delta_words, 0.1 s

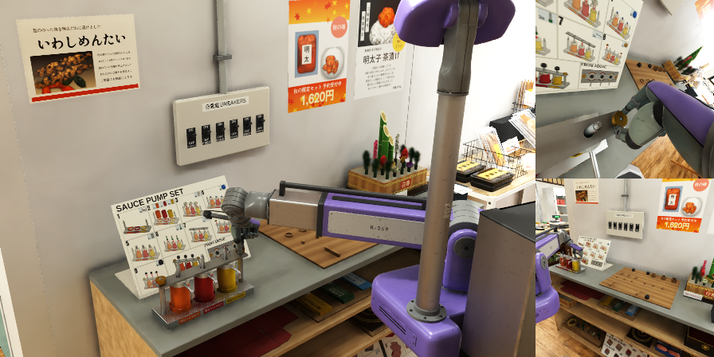R -86 781 1441, -1 100 0, 20 1 98, 5, tips 13 29 121, 15 66 122, 7 32 74, -8 28 67, -17 30 58. Base. Camera 925, 0 36 93, 100 0 0

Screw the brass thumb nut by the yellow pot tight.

R left 1 up 1 cw 17 tipright 1 close 5t506523491i503480494m500500498r500500498l500501500
